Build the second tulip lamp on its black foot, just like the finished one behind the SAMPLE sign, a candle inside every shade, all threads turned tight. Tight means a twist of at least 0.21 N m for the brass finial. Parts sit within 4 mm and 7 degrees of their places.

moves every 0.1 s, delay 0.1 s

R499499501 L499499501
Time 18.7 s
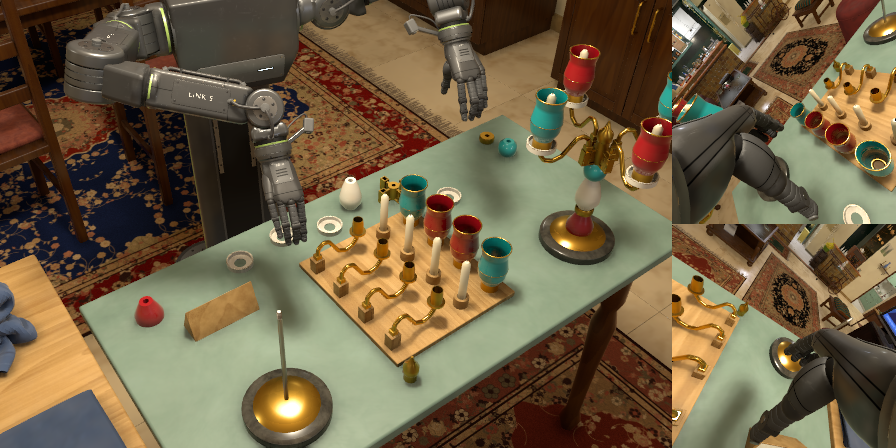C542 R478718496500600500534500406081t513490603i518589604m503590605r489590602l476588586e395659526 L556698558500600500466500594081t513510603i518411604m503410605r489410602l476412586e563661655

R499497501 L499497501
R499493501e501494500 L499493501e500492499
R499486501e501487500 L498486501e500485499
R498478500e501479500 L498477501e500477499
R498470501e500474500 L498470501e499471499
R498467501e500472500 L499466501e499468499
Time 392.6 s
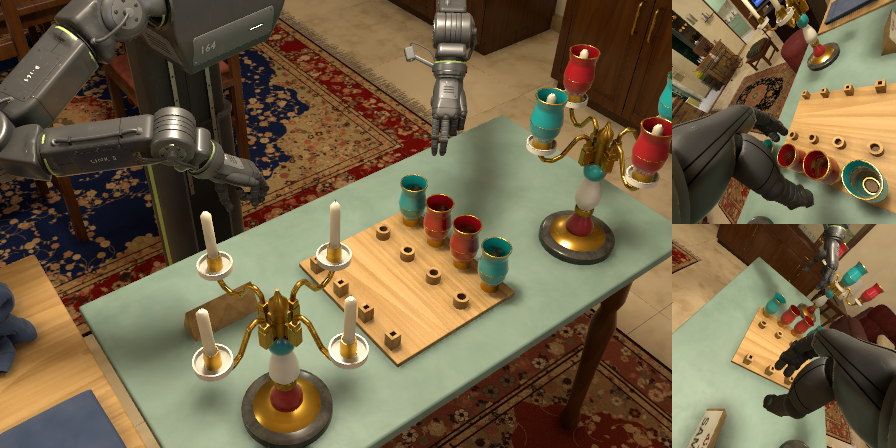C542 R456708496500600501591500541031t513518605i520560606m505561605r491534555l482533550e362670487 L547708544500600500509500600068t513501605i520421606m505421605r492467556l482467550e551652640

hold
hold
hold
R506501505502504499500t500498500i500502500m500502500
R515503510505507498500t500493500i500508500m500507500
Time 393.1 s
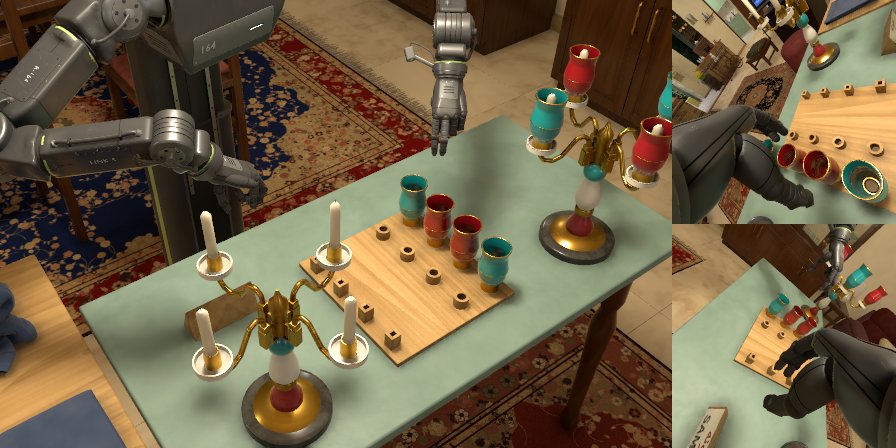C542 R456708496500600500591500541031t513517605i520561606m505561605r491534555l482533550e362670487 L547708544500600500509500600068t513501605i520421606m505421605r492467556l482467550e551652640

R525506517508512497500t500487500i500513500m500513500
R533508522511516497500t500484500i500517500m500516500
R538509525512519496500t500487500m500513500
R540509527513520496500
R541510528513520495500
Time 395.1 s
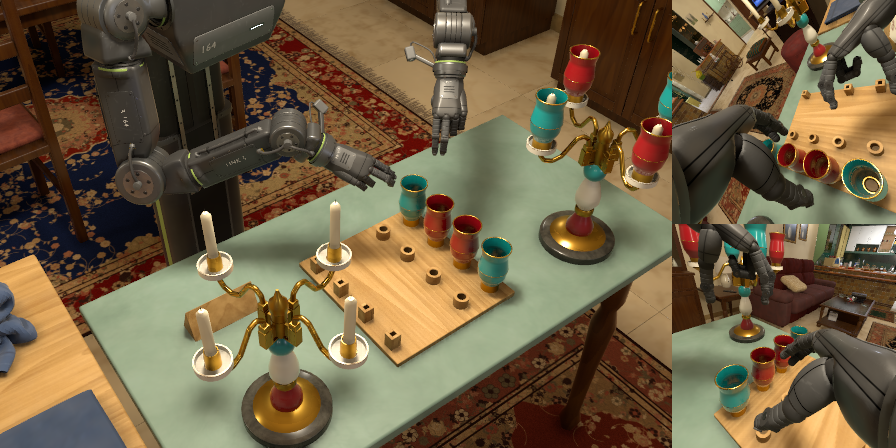C542 R519724537547577544577489437069t513498605i520580606m505580606r491534555l482533550e409717530 L548708544500600500509500600068t513501605i520421606m505421605r492467556l482467550e551652640

R539511529513521495500e531501533
R538512529513520496500e532499535
R534514526512518496500e528498532
R528518521510515496500e523497524
R518522514506510497500e515497510
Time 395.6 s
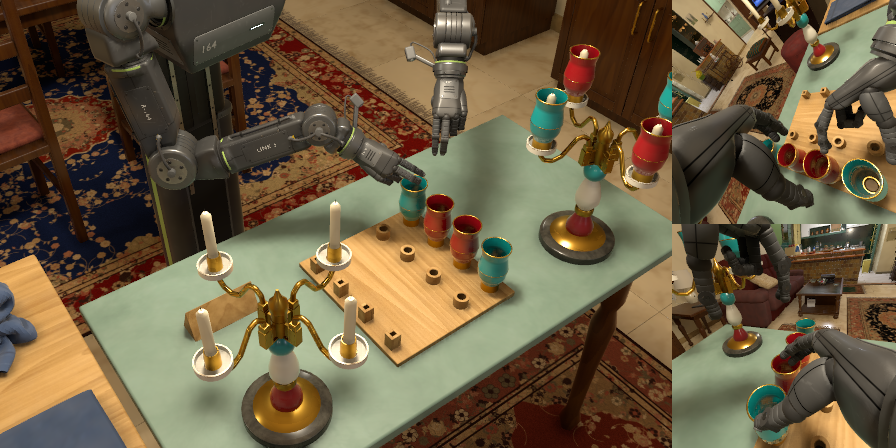C542 R535729548562566542557498418069t513498605i520580606m505580606r491534555l482533550e420717542 L548708544500600500509500600068t513501605i520421606m505421605r492467556l482467550e551652640

R509525507e508498498
R503519503e504498493
R499511501501501500500e502499494
hold
hold
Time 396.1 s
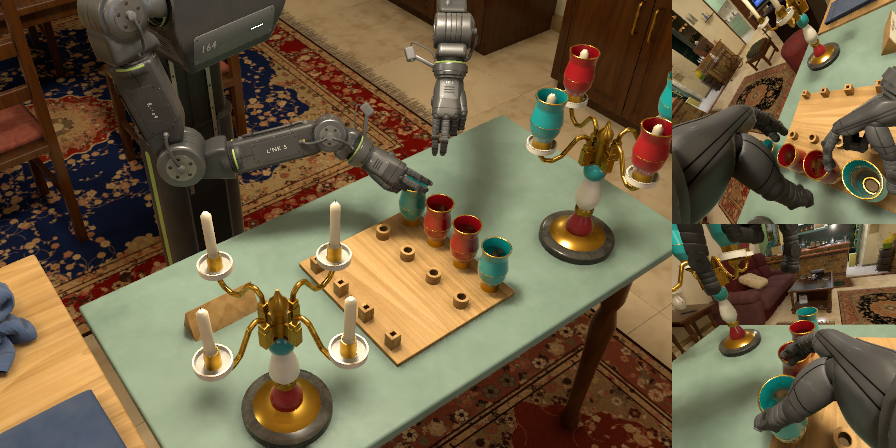C542 R538736550565564541553500415069t513498605i520580606m505580606r491534555l482533550e422716541 L548708544500600500509500600068t513501605i520421606m505421605r492467556l482467550e551652640

R499500500
hold
hold
R499508500e501500495
R498516500t500501500i500499500m500498500e501499490
R498523500t500506500i500493500m500492500e502498486
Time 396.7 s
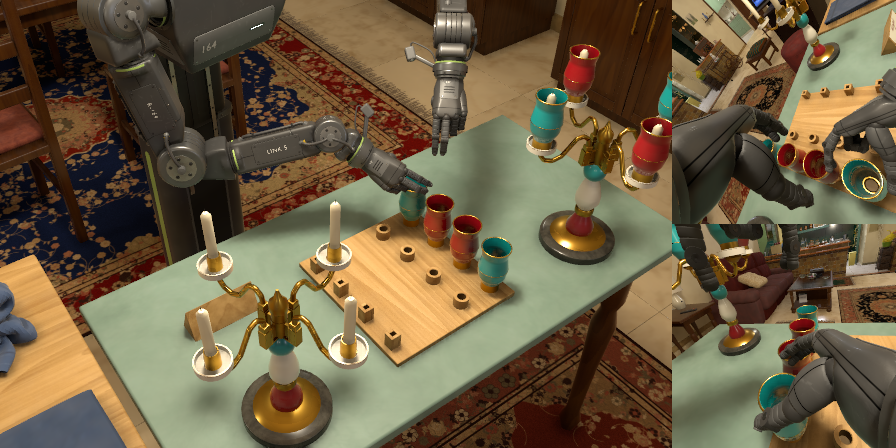C542 R538738550565564541553500415069t513499605i520579606m505580606r491534555l482533550e422716540 L548708544500600500509500600068t513501605i520421606m505421605r492467556l482467550e551652640

R498524499t500510500i500489500m500488500e503498485
R498518499t500509500i500490500m500488500e503498489
Rt500509500i500490500m500490500e502499493
Rt500497500i500502500m500495500
Rt500501500i499500500m500499500
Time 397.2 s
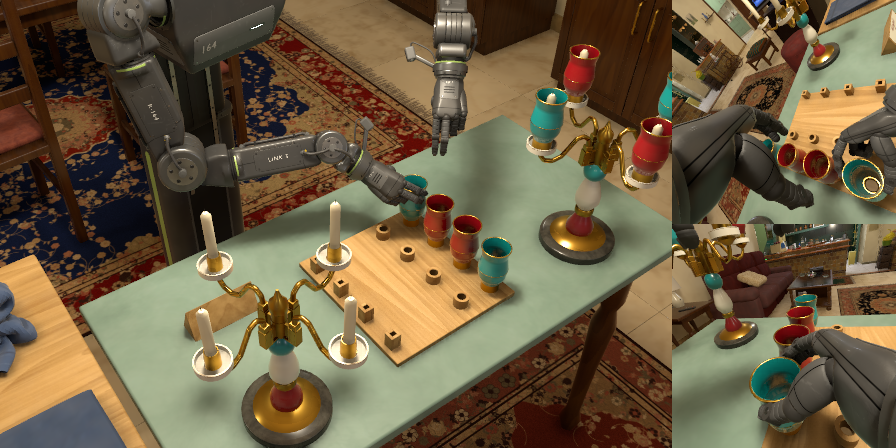C542 R538744550565564541553500415049t513507605i521569606m505567606r491534555l482533550e422716536 L548708544500600500509500600068t513501605i520421606m505421605r492467556l482467550e551652640

Rt500509499i499497499m500496498r500500498l500500499
Rt500517498i499491499m500493498l501500498
Rt500517498m500491497r500500497
Rt501518498i499489499m500488498l501500498
Rm500487498r500500498l501500498
R499497500r500500498l500500498
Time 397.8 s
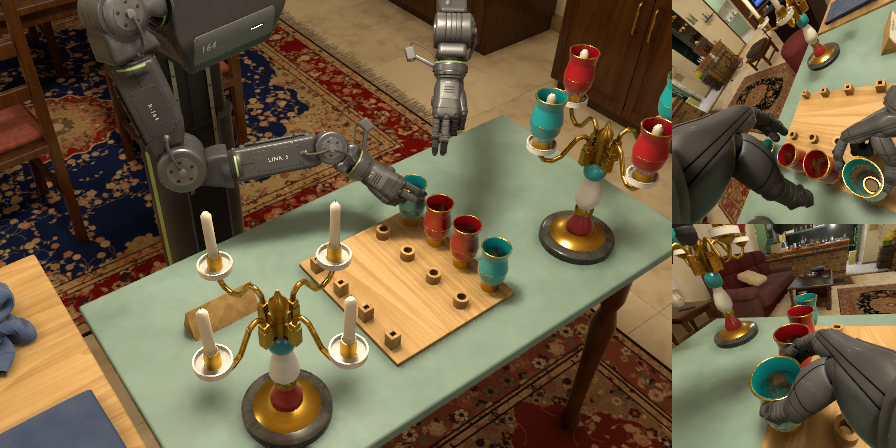C542 R538745550565564541553500415045t513509605i520567605m506566605r491534552l483533547e422716536 L548708544500600500509500600068t513501605i520421606m505421605r492467556l482467550e551652640

R499489500r500500498l500500498
R499479500
R499471500m499489497r500500498l500500498
R498467500
R495466497e502498490
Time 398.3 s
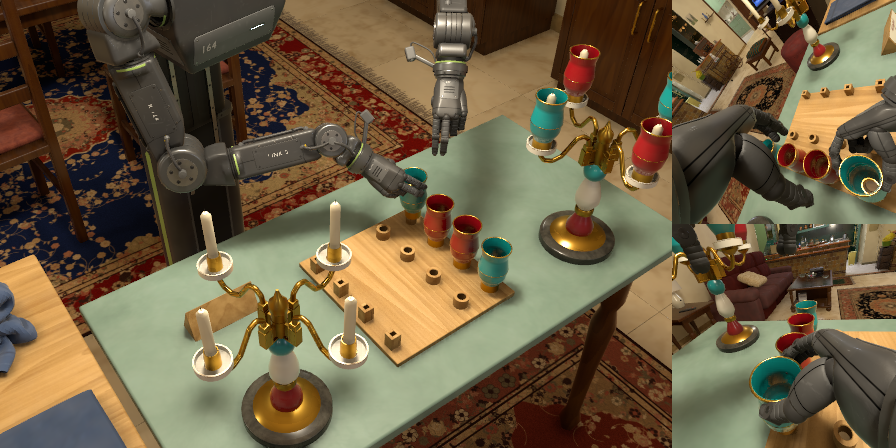C542 R538737550565564541553500415044t513509605i520566605m505565605r492533549l482533544e423716535 L548708544500600500509500600068t513501605i520421606m505421605r492467556l482467550e551652640

R490465491r500501498l500501499e498498485
R480466479e487498476
R469466467e477498468
R460466457e468496461
R455465452e463495463
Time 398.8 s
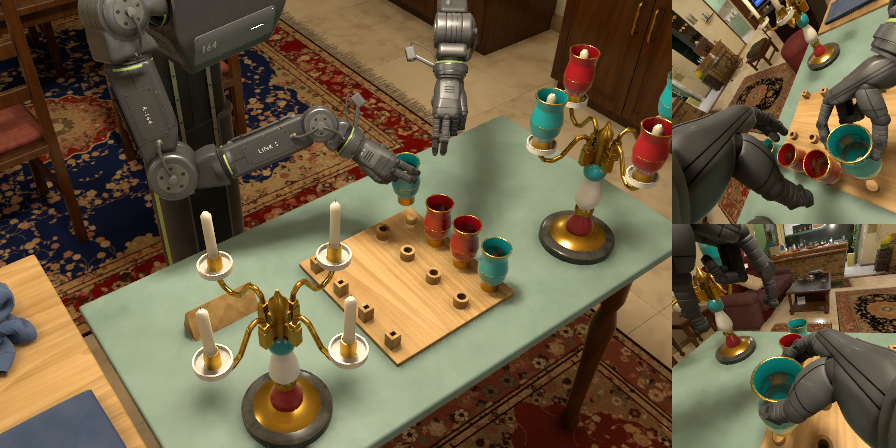C542 R530724541565564541553500415044t513509605i519566605m505565605r492534548l482534543e417715526 L548708544500600500509500600068t513501605i520421606m505421605r492467556l482467550e551652640

R454465450
R453464450
R453464450
R453464449
R453465449e456473456
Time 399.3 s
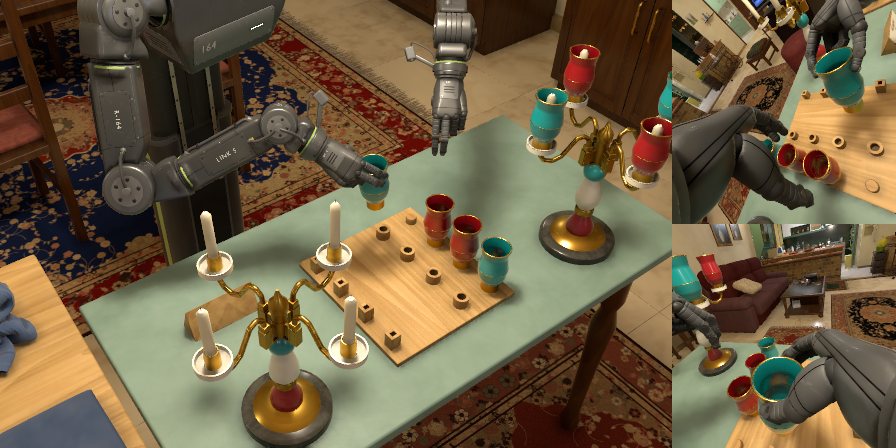C542 R512711521565564541553500415044t513509605i519566605m505565605r492534548l482534543e401711511 L548708544500600500509500600068t513501605i520421606m505421605r492467556l482467550e551652640

R453465449500500499500e453467456
R453464449
R453464449
R453463448
R454464448
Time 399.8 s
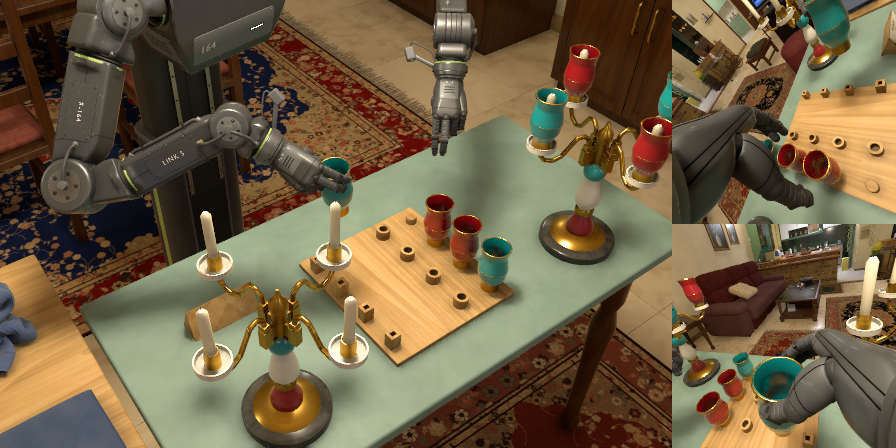C542 R494697501565564541553500415044t513509605i519566605m505565605r492534548l482534543e382696495 L547708544500600500509500600068t513501605i520421606m505421605r492467556l482467550e551652640

R457464446
R460463444501500500500
R464463442
R468463440
R472462438500500499500
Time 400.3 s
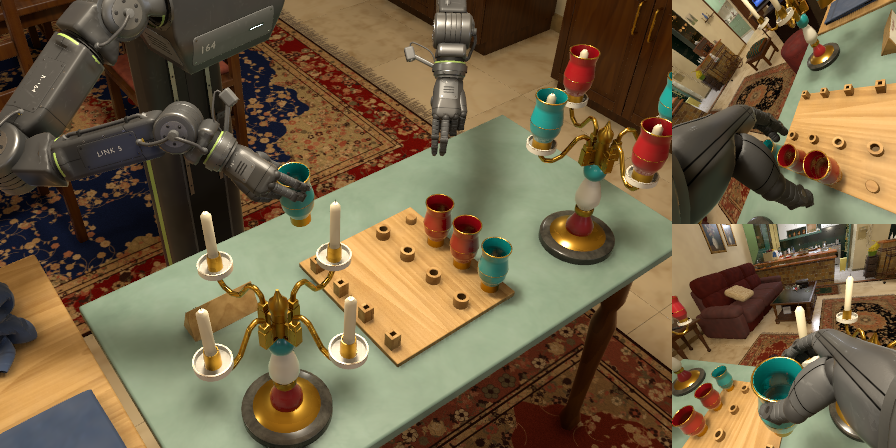C542 R479684479565564542553501415044t513509605i519566605m505565605r492534548l482534543e364672487 L547708544500600500509500600068t513501605i520421606m505421605r492467556l482467550e551652640

R475462437
R477462436
R477463436
R477463436
R477464437
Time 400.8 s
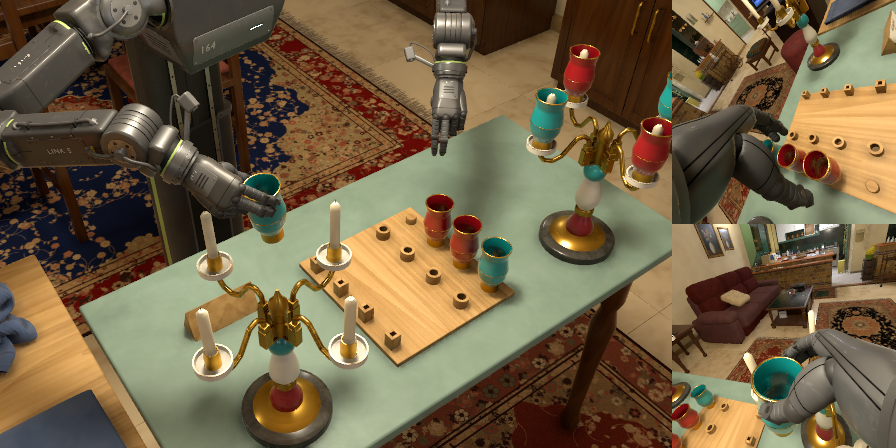C542 R469669453565563542554501416044t513509605i519566605m505565605r492534548l482534543e361660484 L547708544500600500509500600068t513501605i520421606m505421605r492467556l482467550e551652640

R478464437
R478464437500501499500
R478464437e535498481
R478465437e539491479
R479465438500500500500e543481478
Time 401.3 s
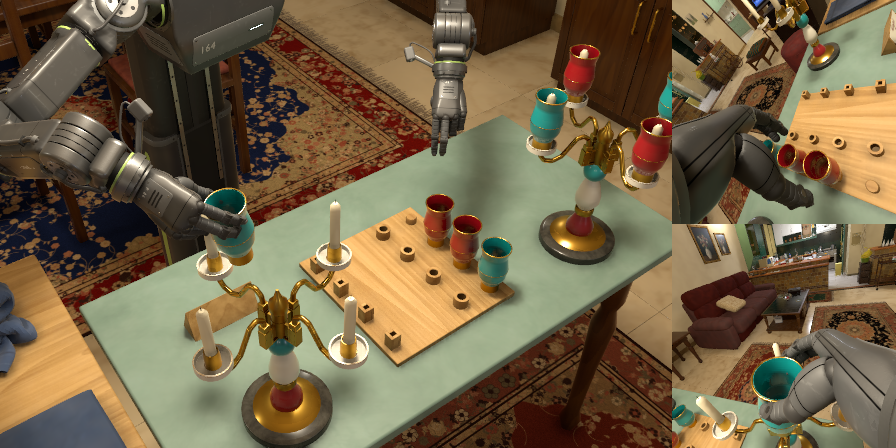C542 R460655427566562542553500415044t513509605i519566605m505565605r492534548l482534543e372660478 L547708544500600500509500600068t513501605i520421606m505421605r492467556l482467550e551652640

R480467440e544470478
R482476447e539466482
R485488457e531468487
R490504473e519481492
R495515487
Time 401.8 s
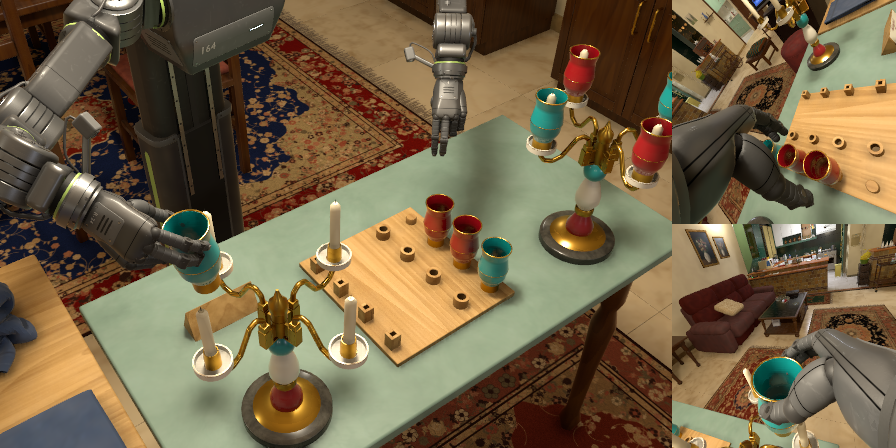C542 R454647406566562543554501416044t513509605i519566605m505565605r492534548l482534543e386650471 L547708544500600500509500600068t513501605i520421606m505421605r492467556l482467550e551652641

R498516496
hold
hold
hold
R500500502
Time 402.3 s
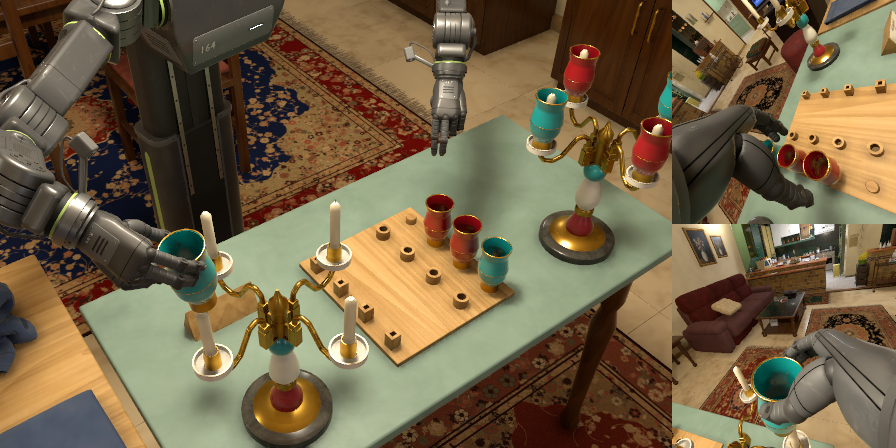C542 R453652405566563542553500415044t513509605i519566605m505565605r492534548l482534543e385650471 L547708544500600500509500600068t513501605i520421606m505421605r492467556l482467550e551652640

hold
R500499502499500501500
R501498502496500503500
R502498503493500505500
R503498503491500506500
R503499503492500506500
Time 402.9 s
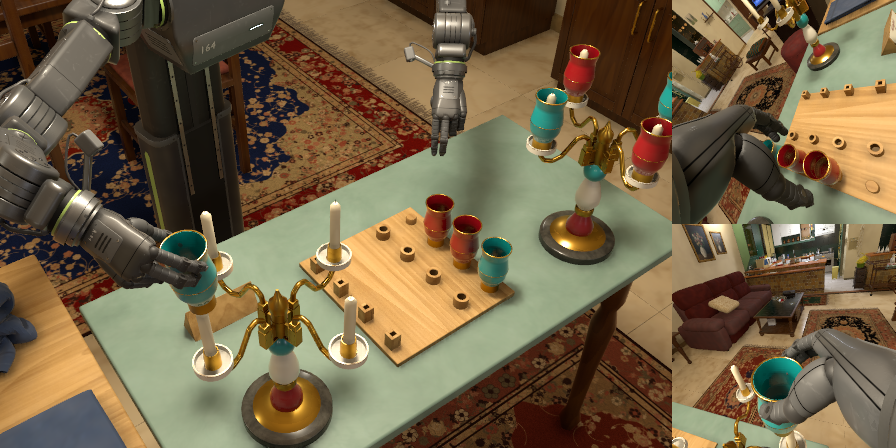C542 R454652405563568538553498415044t513509605i519566605m505565605r492534548l482534543e385650472 L547708544500600500509500600068t513501605i520421606m505421605r492467556l482467550e551652640

hold
hold
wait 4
R500499503
hold
hold
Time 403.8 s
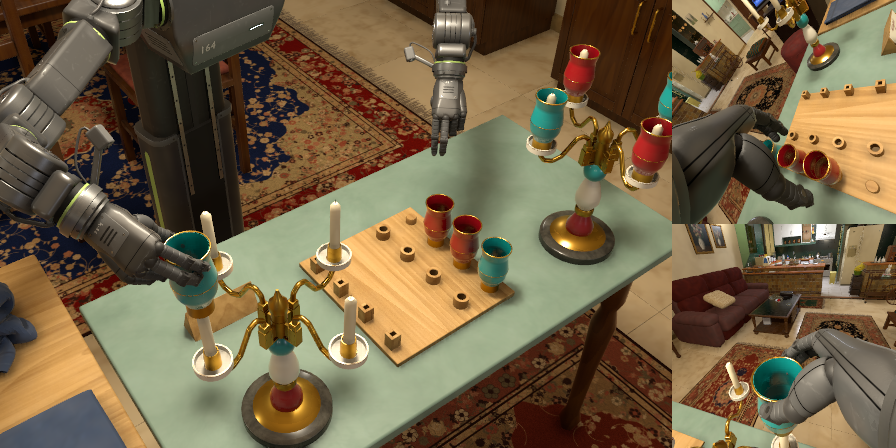C542 R454652405561571535553496416044t513509605i519566605m505565605r492534548l482534543e384650472 L547708544500600500509500600068t513501605i520421606m505421605r492467556l482467550e551652640

R500498502
hold
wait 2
R500508502
R500518502499500500500
R500531502
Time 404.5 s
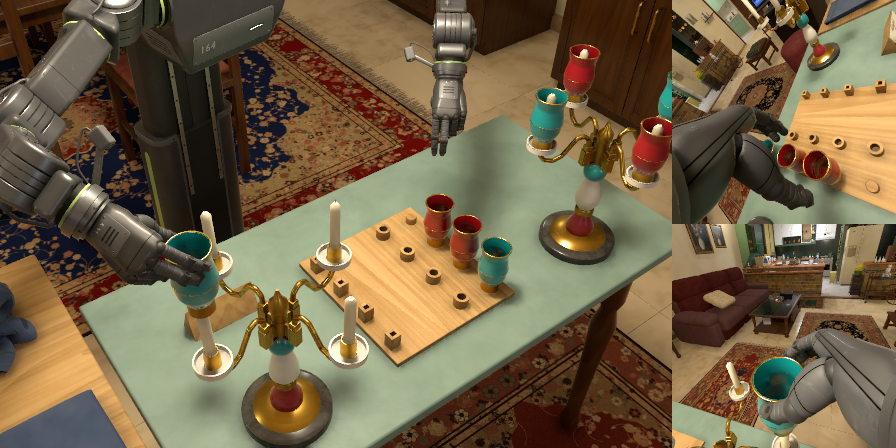C542 R455654405561571535553496416044t513509605i519566605m505565605r492534548l482534543e384651472 L547708544500600500509500600068t513501605i520421606m505421605r492467556l482467550e551652640

R499539502
R499543502
R499542503
R500535503
R500527503
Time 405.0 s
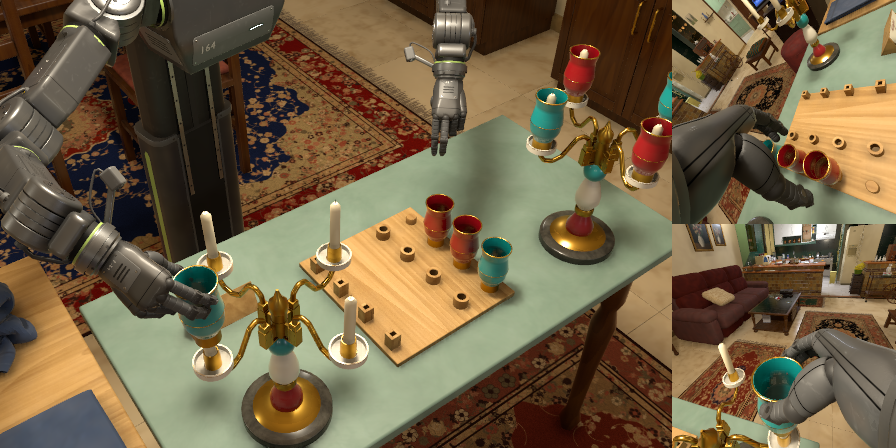C542 R455670406561571535553495416044t513509605i519566605m505565605r492534548l482534543e381658474 L547708544500600500509500600068t513501605i520421606m505421605r492467556l482467550e551652640

R500520502
R500517502
R500515502
R500515502
R500514502
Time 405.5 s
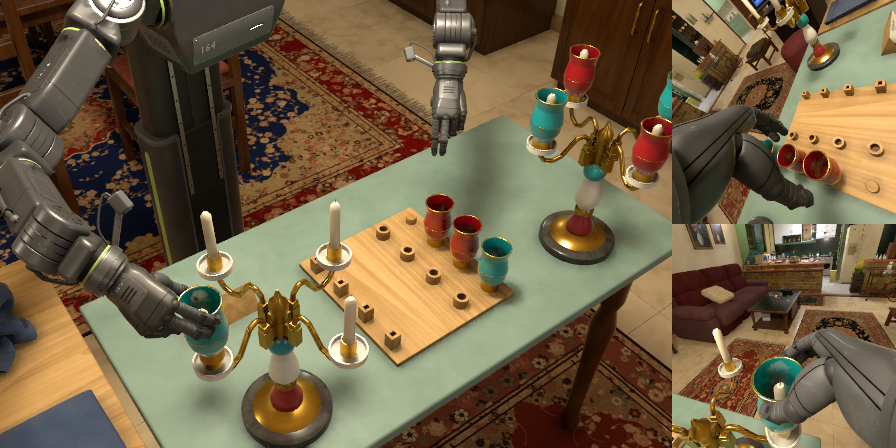C542 R455678406561571535553496416044t513509605i519566605m505565605r492534548l482534543e380661475 L547708544500600500509500600068t513501605i520421606m505421605r492467556l482467550e551652640

R500513502e500502500
hold
R499504502
hold
hold
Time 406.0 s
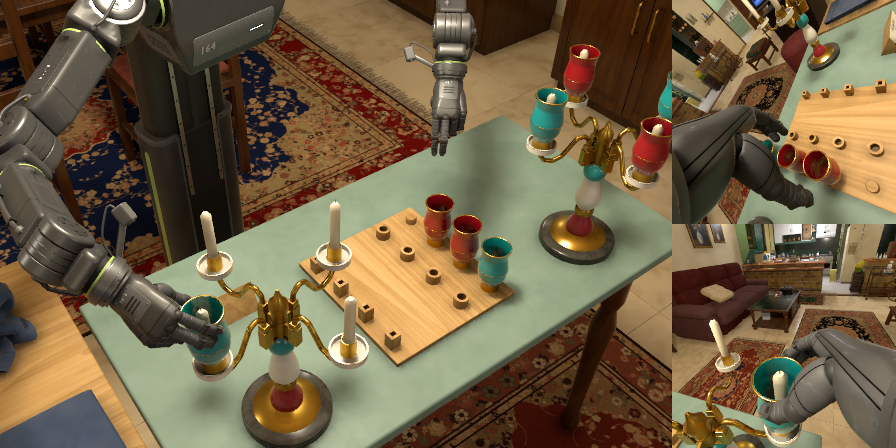C542 R455681406561572535553496416044t513509605i519566605m505565605r492534548l482534543e380661475 L547708544500600500509500600068t513501605i520421606m505421605r492467556l482467550e551652640

hold
Rt501509499i500496499m500495499r500501500
Rt499500500i500499500m500499500r500500499
Rt500499500i500501500m500501500r500499500
Rt500499500i500502500m500502500r500499500
Rt500499500i500502500m500502500
R500498501t500498500i500503500m500503500
R500489501t500493500i500509500m500510500r500500502l500499502
R500478502t500491500i500511500m500513500r500501504l500499504
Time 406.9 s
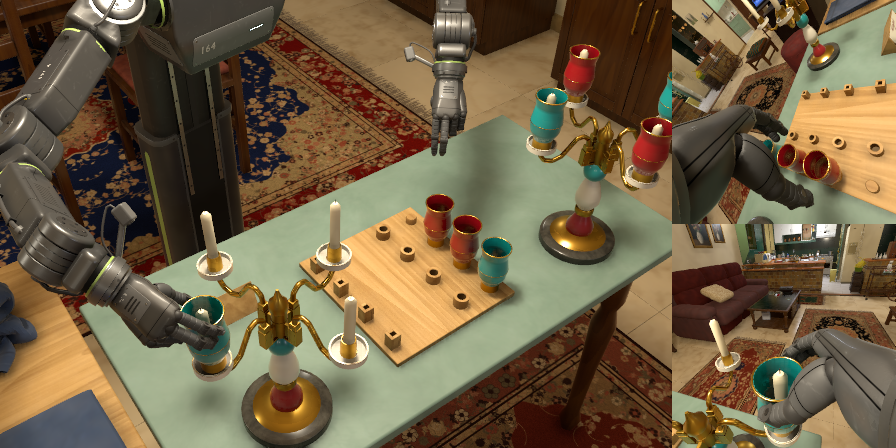C542 R455681406561572535553496416054t513504605i520571605m505570605r492534548l482534544e380661475 L547708544500600500509500600068t513501605i520421606m505421605r492467556l482467550e551652640

R499467502t500494500i500509500r500500504
R499458502500501500500
R499448502r500500502l501500501
R500438502501501500500r500500502l501500501
R500431502501502500500l500500501
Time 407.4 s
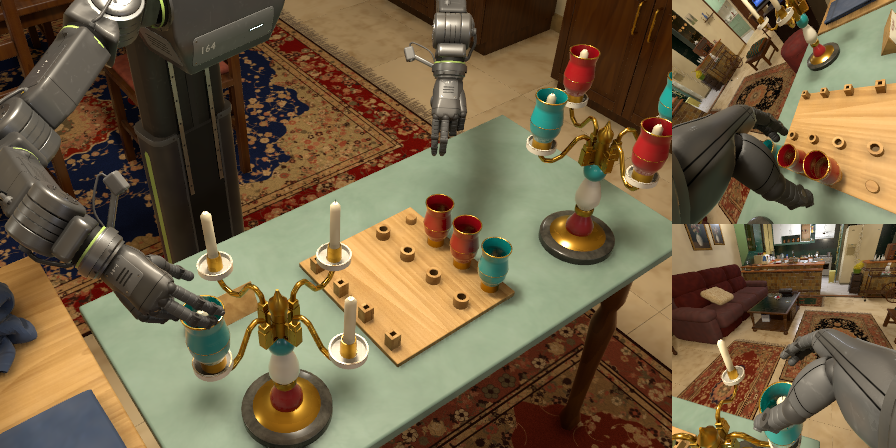C542 R455664406561572534553496415070t513498605i520580605m505580605r492534553l482533548e381655473 L547708544500600500509500600068t513501605i520421606m505421605r492467556l482467550e551652640

R500428503501502499500r500500502l500500501
R503429510501502499500l500500501
R507435519501503499500r500500502l500500501e500473499
R514459535501503499500l500500501e485484503
R520487549501503499500e469497510
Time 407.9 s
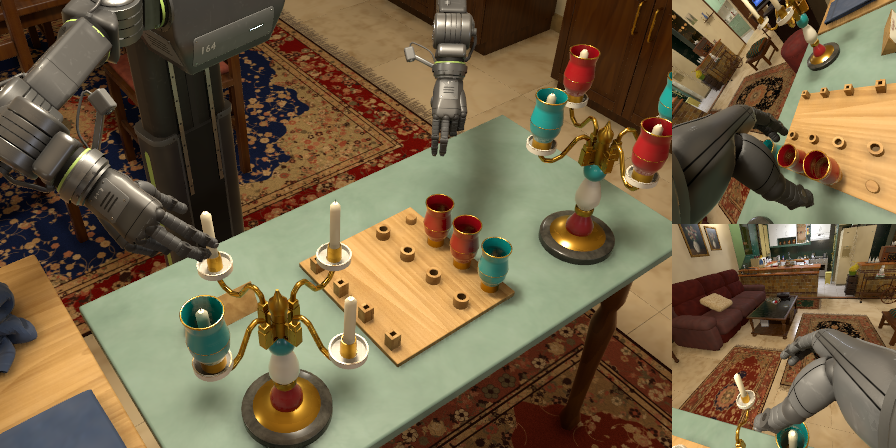C542 R457639410563571533550497413070t513498605i520580605m505580605r492534555l482533549e383645472 L547708544500600500509500600068t513501605i520421606m505421605r492467556l482467550e551652640

R523513558e466510512
R525529561501501498500
R525536561501501498500
R526539561
R526539561502501499500
